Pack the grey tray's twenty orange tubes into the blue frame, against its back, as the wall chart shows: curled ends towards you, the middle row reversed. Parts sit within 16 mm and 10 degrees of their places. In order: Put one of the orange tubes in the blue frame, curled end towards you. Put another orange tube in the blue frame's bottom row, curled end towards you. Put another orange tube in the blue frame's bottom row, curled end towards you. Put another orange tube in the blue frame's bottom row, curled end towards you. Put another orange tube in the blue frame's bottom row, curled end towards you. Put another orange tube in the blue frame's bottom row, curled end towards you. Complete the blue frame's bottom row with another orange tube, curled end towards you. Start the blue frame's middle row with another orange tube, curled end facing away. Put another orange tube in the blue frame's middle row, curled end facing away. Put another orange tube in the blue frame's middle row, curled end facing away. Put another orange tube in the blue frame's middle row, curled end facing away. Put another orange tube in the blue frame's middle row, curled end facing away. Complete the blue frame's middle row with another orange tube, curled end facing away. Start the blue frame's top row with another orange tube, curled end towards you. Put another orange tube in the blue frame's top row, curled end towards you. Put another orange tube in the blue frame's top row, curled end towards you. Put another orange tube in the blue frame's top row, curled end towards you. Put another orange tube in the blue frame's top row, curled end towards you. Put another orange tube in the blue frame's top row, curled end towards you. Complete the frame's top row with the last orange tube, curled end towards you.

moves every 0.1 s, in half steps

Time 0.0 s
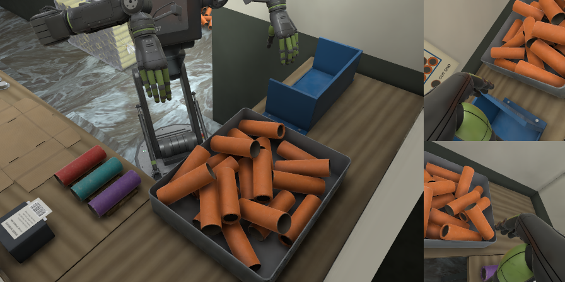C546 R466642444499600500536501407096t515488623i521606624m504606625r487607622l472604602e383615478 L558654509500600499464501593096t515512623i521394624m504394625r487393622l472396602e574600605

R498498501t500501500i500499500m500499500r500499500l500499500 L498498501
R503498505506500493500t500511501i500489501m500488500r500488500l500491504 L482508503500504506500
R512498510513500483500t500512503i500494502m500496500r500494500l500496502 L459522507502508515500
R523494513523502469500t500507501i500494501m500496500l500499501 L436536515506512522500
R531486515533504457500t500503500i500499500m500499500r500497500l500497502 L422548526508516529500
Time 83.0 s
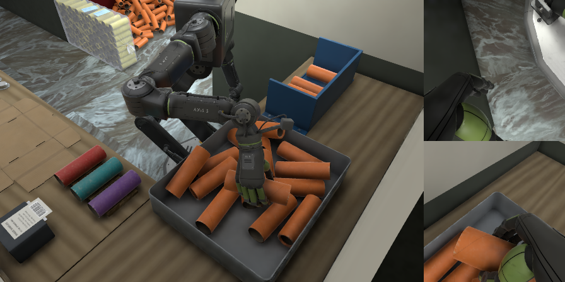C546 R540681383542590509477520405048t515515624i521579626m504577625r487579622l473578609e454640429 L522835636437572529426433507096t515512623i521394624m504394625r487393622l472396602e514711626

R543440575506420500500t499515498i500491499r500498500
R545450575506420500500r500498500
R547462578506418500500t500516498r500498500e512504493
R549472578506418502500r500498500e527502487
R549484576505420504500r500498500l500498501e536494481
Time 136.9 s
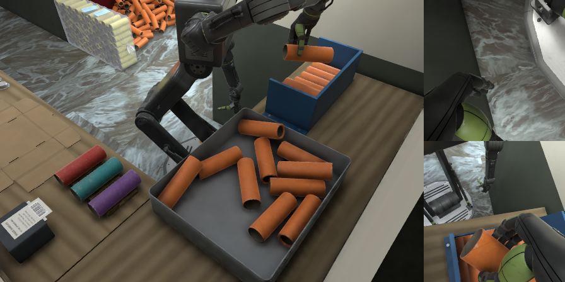C546 R577656516494592461492538592050t515514625i521578626m504578626r488578621l472575609e537588454 L522835636437572529426433507096t515512623i521394624m504394625r487393622l472396602e514711626

R555510594488574492500
R553526592485572494500e549482599
R548556580487564494500t499516498i499492499e560514583
R540584565490552497500e566548560
R529596545494538498500e561562542
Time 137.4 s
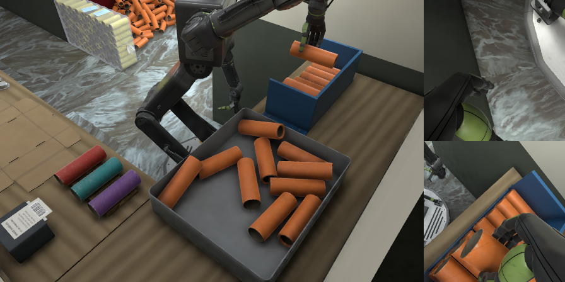C546 R589670537474587459544549575050t515514625i520579626m504578626r488578621l472575609e552588476 L522835636437572529426433507096t515512623i521394624m504394625r487393622l472396602e514711626

R519596530496526499500e550562529
R511574520498516499500e538554519
R506552514499510498500e526544509
R502526507499506498500e513526504
hold
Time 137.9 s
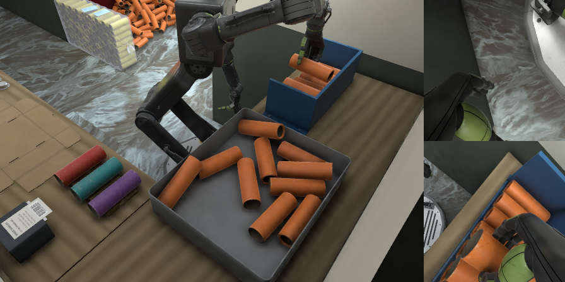C546 R592685541469586460553550568050t515514625i520579625m504578626r488578621l472575609e561601481 L522835636437572529426433507096t515512623i521394624m504394625r487393622l472396602e514711626

Rt500517498i500491499r501497499
hold
R499500498t500514498i500493499m501495499
R504516495501498498500t500505500i500497500m500498500r500499500
R510532493499494498500t500499500i500501500m500501500r499501500l500501500e511528497
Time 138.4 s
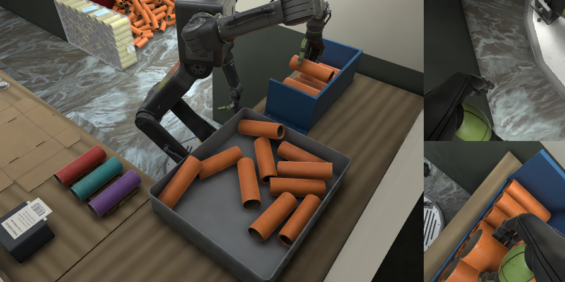C546 R592688541471587460552550569051t515513625i520579626m504579626r488578621l472575609e562602481 L522835636437572529426433507096t515512623i521394624m504394625r487393622l472396602e514711626

R511546489t500499500e516544494
R510554488499498498500i500501500m500501500r500501500e516546494
R504552485l500501500e513546489
R502546484e509544484
R500534485t500501500e505532489
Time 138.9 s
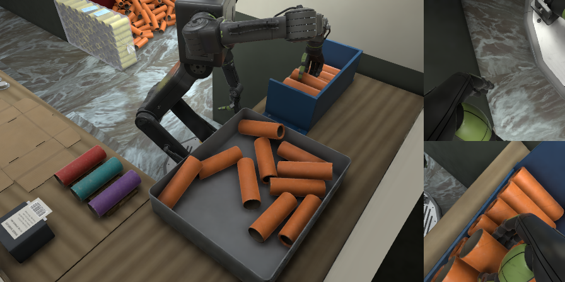C546 R594701537472587458551550570054t515512625i520580626m504580626r488579621l472576609e565614478 L522835636437572529426433507096t515512623i521394624m504394625r487393622l472396602e514711626

R497522489t500495500i500506500m500506500r500506500l500507500
R498510493t500494500i500508500m500507500r500508501l500512500
R495510495t500493500i500511500r499507501
Ri500512500m500507500
Ri501513499m500508499
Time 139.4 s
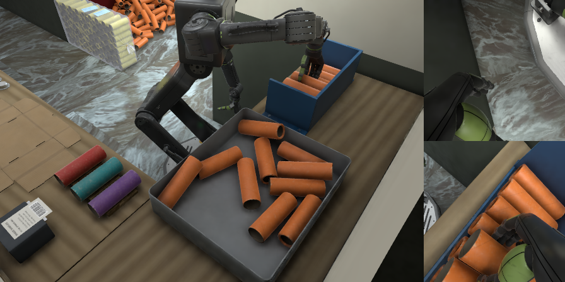C546 R594702537472587459552550570058t515508625i520580626m504583625r487587622l472588609e565616477 L522835636437572529426433507096t515512623i521394624m504394625r487393622l472396602e514711627

Rt500495499i501515499
Ri501516499m501508500
Ri501516499l500501500
Ri501517499
Ri500518498m500507501
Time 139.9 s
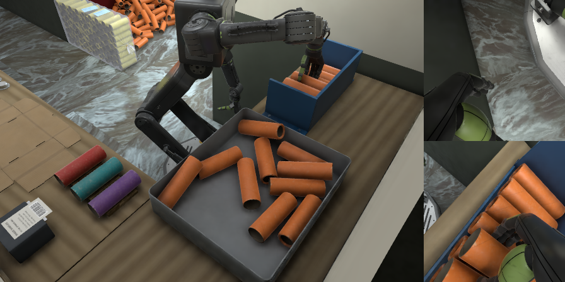C546 R594702537472587458552550569063t515506624i521582625m504586624r487587622l472589609e565616477 L522835636437572529426433507096t515512623i521394624m504394625r487393622l472396602e514711627

R497508495i500519498
R497494495t500499501i500520498m500507502
R495474496i500519498
R494450498502498499500t500500501i500516498m500502501
R484430489505498495500t500499500i500500501r500503500l500503499
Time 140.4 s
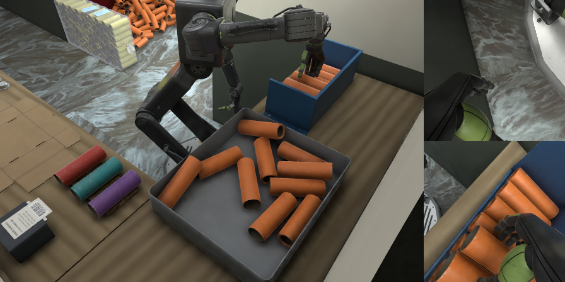C546 R594695536473587459551549571077t515505625i521602623m504592626r487587622l472589609e564613475 L522835636437572529426433507096t515512623i521394624m504394625r487393622l472396602e514711627

R464414465513496489500i500490502m500498500e452446428
R445412437521494483500t500499500i500488502m500498500e423446389
R430422418529492479500e396470361
R423440410532492476500m500499499e373496354
R425468411531492478500t500501500e359524365
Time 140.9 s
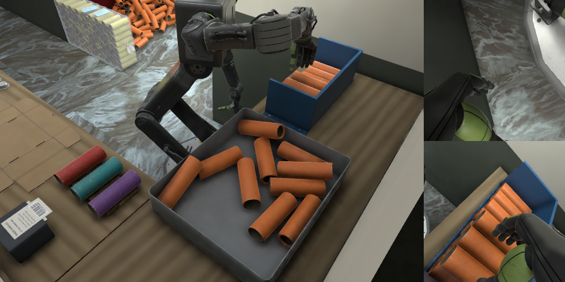C546 R578676518493598480553520582071t515504625i521590625m504590625r487590622l472592608e540604445 L522835636437572529426433507096t515512623i521394624m504394625r487393622l472396602e514711626

R428488415531490480500i500499500e351556381
R431496418530490481500e338582396
R433500421530490481500e328596425
R433504421530490481500e317602455
R433510419530492483500
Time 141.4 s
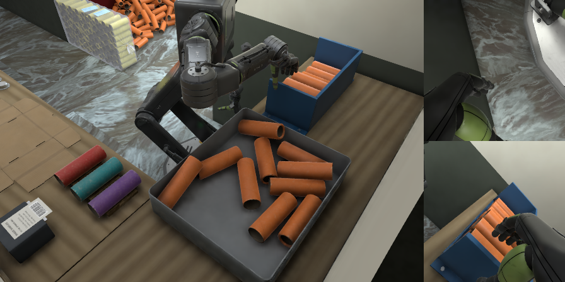C546 R560675497513599511546485587070t515505625i521589625m504590625r487590622l472592608e494626420 L522835636437572529426433507096t515512623i521394624m504394625r487393622l472396602e514711626

R434516417532492484500
R431530414534488483500
R428544409536488481500e357576559
R429554412536488481500e391568561
R435556420532488482500e432554549
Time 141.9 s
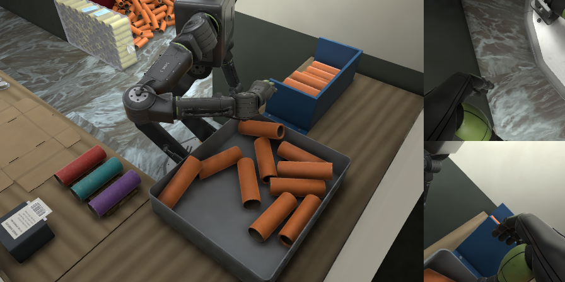C546 R541685475528586544532449580070t515505625i521589625m504590625r487590622l472592608e452649432 L522835636437572529426433507096t515512623i521394624m504394625r487393622l472396602e514711626

R449550436526492489500
R467536455519494493500
R482522474509496496500
hold
R501502498499498502500
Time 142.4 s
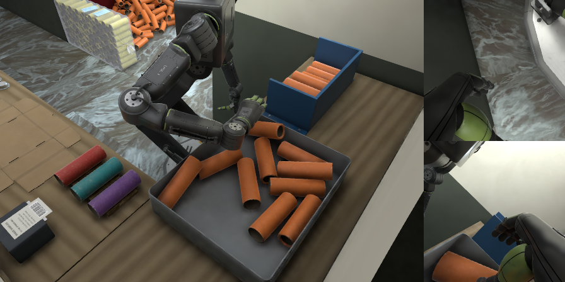C546 R535691467531578555525438574070t515505625i521589625m504590625r487590622l472592608e447654437 L522835636437572529426433507096t515512623i521394624m504394625r487393622l472396602e514711627

R502500501
hold
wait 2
R506500502
hold
hold
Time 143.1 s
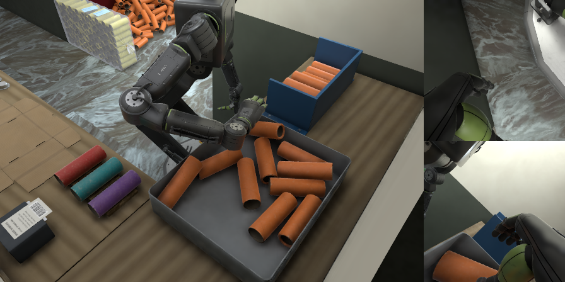C546 R535692467530578555525438574070t515505625i521589625m504590625r487590622l472592608e447654436 L522835636437572529426433507096t515512623i521394624m504394625r487393622l472396602e514711627

R503498503
hold
hold
R503494497491510495500
R504494495482520491500
